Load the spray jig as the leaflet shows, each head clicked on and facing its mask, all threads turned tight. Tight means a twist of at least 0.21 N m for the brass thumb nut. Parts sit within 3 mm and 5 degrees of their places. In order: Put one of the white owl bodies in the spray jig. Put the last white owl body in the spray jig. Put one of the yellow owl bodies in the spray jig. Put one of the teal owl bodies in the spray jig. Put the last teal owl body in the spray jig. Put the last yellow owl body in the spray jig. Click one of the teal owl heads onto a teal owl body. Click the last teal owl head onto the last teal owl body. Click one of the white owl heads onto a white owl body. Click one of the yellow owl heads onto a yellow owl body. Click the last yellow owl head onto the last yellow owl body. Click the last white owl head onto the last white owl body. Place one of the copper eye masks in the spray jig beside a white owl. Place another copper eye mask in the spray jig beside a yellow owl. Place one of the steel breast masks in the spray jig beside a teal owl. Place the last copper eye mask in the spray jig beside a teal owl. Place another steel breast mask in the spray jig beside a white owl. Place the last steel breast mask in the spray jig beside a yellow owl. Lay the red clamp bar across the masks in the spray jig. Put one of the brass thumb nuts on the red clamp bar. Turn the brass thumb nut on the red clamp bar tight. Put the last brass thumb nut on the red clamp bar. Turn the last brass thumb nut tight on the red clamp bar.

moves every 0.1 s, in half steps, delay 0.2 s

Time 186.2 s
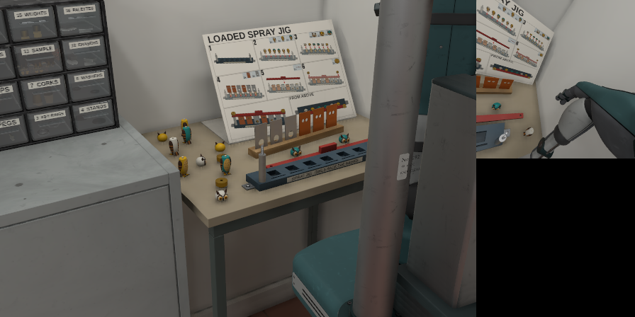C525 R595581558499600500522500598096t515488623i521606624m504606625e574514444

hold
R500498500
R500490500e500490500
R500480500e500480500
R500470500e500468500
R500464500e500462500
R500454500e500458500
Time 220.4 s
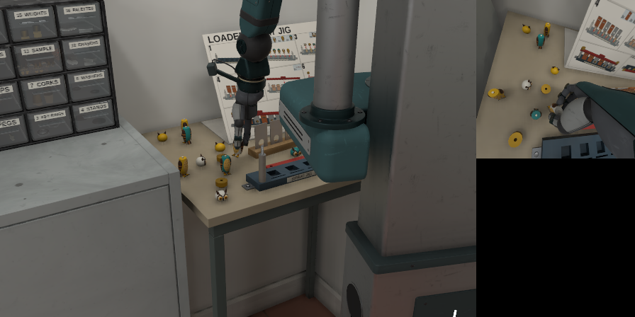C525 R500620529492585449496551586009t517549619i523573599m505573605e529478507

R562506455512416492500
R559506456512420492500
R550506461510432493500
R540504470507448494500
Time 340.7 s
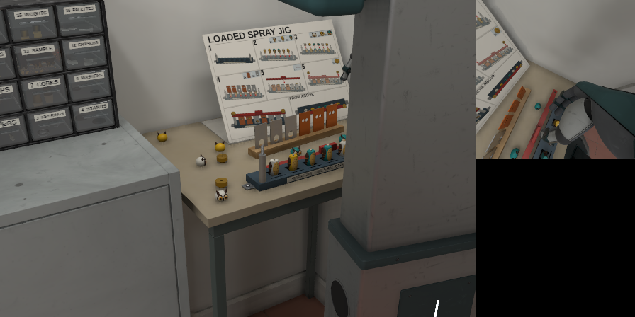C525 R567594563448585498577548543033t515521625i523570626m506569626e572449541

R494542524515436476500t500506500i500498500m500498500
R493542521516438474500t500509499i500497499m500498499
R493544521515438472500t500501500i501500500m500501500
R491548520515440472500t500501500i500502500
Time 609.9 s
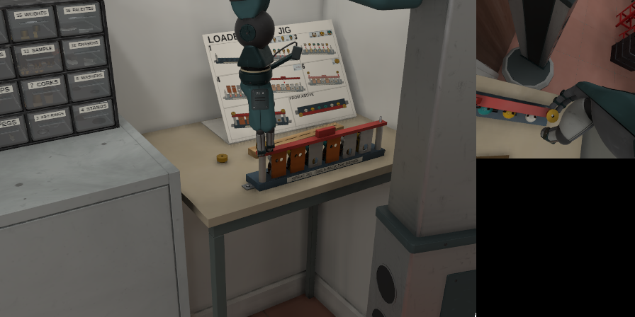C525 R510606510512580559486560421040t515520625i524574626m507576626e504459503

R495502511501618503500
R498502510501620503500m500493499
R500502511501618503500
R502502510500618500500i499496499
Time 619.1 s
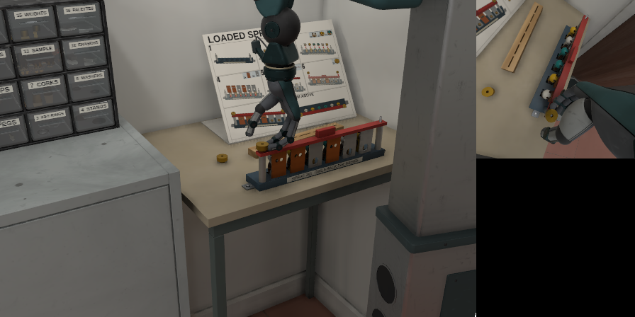C525 R509606510440580502580560498039t515520625i524573625m507574625e508459511

R513500495500526500500
Ri501501501m500499500
Ri501502501m500502500
Ri501502500m500503500
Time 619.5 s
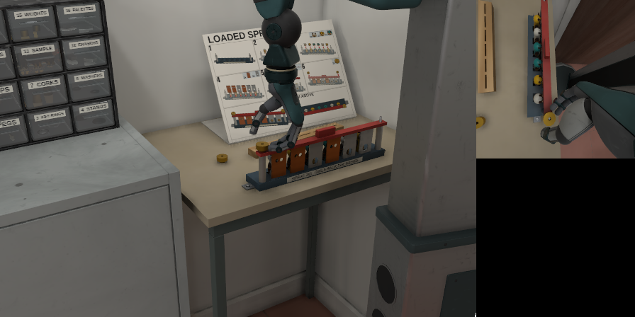C525 R512606509442580516577560479036t515520625i523571625m506570625e507460510

R499500502500492500500
R501500507500454500500
R502500514500412500500
R499500517500390500500
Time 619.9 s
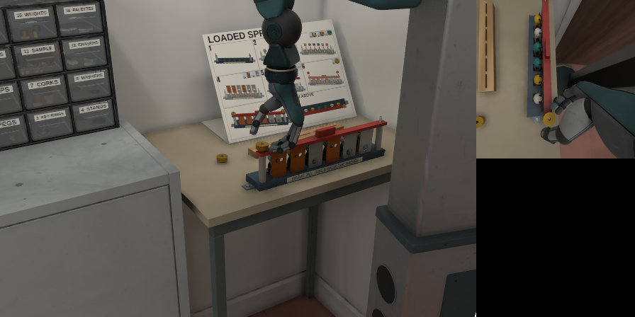C525 R511606509440580509579560489039t515520625i524573625m506573625e507460511

R495500515500386500500
R492500514502384501500
R491500511502384501500
R489500510502384501500
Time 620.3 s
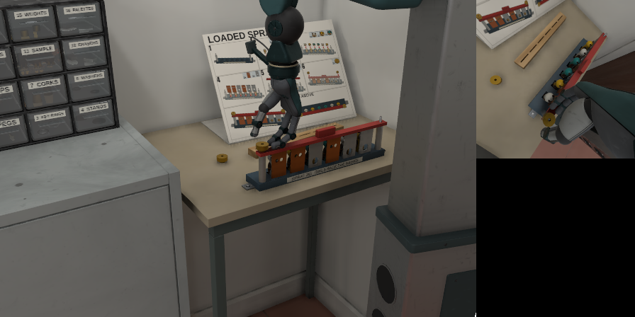C525 R511606511452580463563560549039t515520625i524573625m506573625e512459519

R486500507500384500500
R483500503500384500500
R482500501500384500500
R484498497500384500500
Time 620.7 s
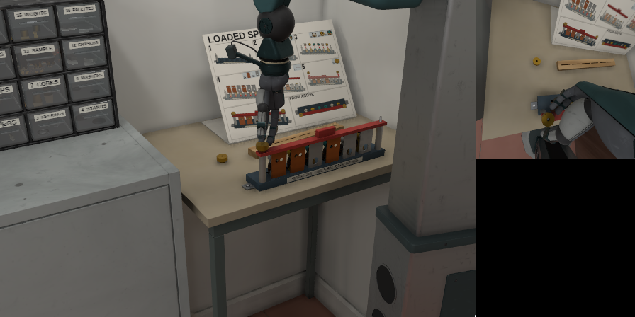C525 R510606512495580440506560580039t515520625i524573625m506573625e514459520

R485498494500384500500
R487500490500384500500
R490500489500386500500
R493500486500386500500
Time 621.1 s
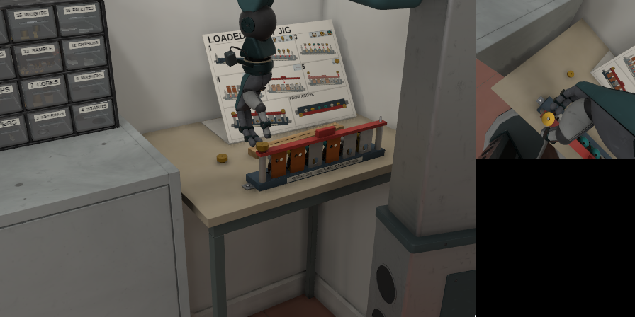C525 R508606511541580456445560558039t515520625i524573625m506573625e511459516

R494500484500384500500
R498500484500384500500
R503500484500386500500
R505500485499386497500
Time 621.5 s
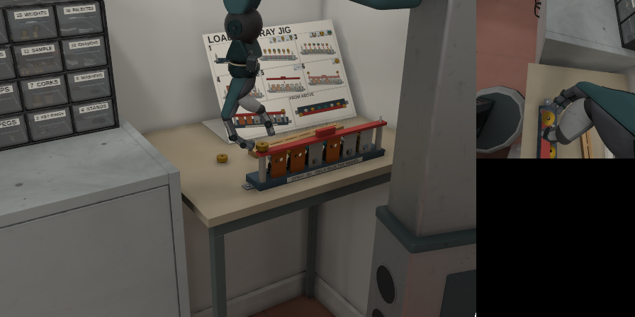C525 R508606510560580501420560499039t515520625i524573625m506573625e507459509

R508500486499386497500
R512500488500386500500
R513498490500384500500
R514498493500384500500
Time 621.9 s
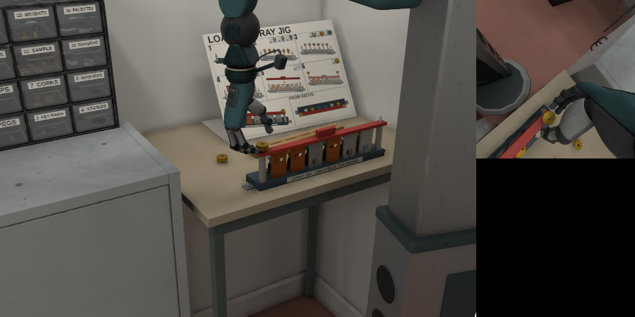C525 R509606508540580545447560440039t515520625i524573625m506573625e504459503

R517500497498386499500
R518500499498386499500
R516500503500384500500
R515500505500384500500
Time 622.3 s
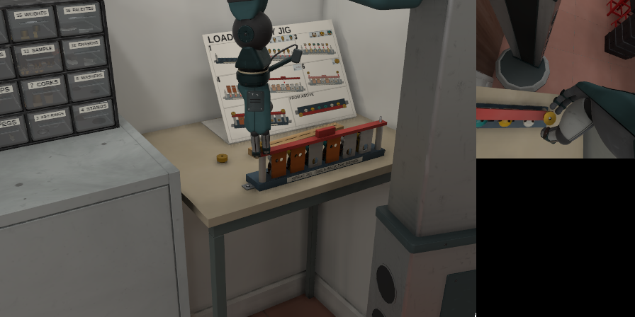C525 R510606508495580560508560420039t515520625i524573625m506573625e503459501

R512500508500390500500
R501500513500418500500
R490500517500450500500
R488500512500476500500
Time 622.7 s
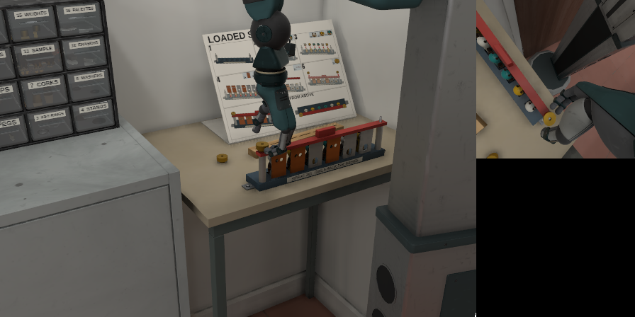C525 R511606509456580540560560447039t515520625i524573625m506573625e505459505

hold
hold
hold
R495500502500548500500
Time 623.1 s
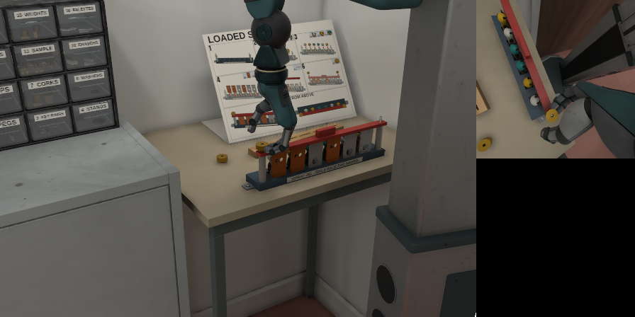C525 R509606510452580535565559453040t515520625i524575625m506575625e505459506

R493500501502594501500m500497500
R491500500502614501500i499498500
R488502501502616501500m500496500
R489502504502618501500m500495500
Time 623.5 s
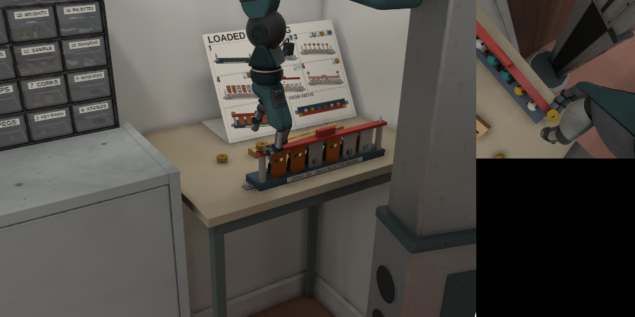C525 R510606510476580554534560427041t515520625i524574625m506576625e504459504

R490502507502618501500m500494500
R492502508502618501500
R493502510502618501500m500493500
R495502511502618501500i500497500m500492499
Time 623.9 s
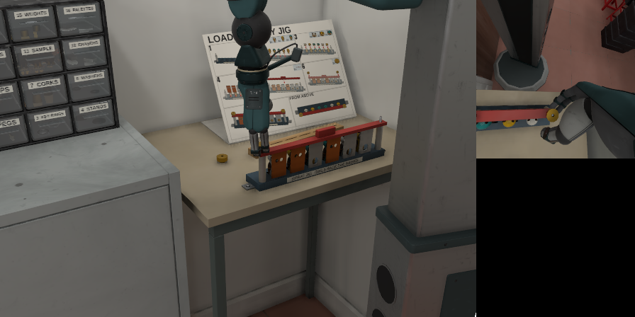C525 R510606510518580557478560423041t515520625i524575625m506577626e504459503

R500502511502618501500m500492499
R502502510502618501500i499495500
R505502509502618501500m500492498
R508502508500618500500i499494500
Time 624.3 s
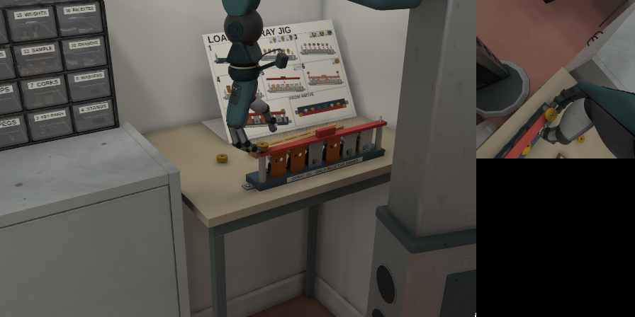C525 R510606510557580521425560472041t515520625i524576626m507575626e506459508

R508502506500618500500
R509502504500618500500
R512500503500618500500
R512500503500618500500i498496499m499495498
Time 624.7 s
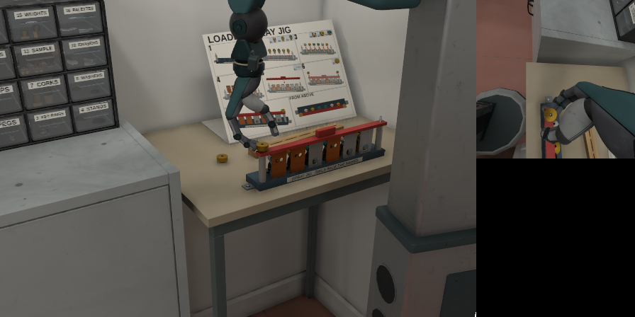C525 R510606510553580472429560537039t515520625i524574626m507573626e509459514

R511500500500618500500
R512500499500618500500
R510500498498618499500
R511500496498618499500i499497499
